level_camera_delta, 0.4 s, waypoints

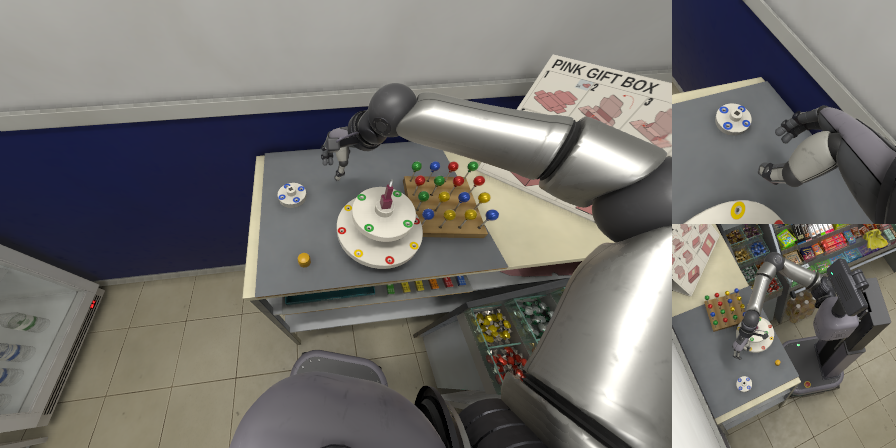R -7 362 388, -22 97 -11, -40 1 92, 39, tips 13 13 104, 20 65 105, 6 65 106, -8 34 55. Base. Head 9 56. Camera 512, 0 83 55, 100 0 0

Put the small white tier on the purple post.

R390579535502560496501t500500500i500500500m500500500r500500499 B500500500
